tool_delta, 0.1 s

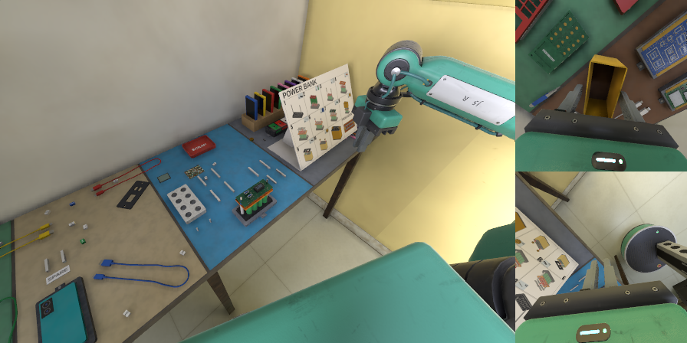R 284 346 427, 0 100 0, 20 0 -98, 11. L -948 491 -146, -1 100 0, -14 0 -99, 70. Base. Camera 559, 0 73 69, 100 0 0

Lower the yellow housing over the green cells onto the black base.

R500500500 L500500500500500500493 B500500500
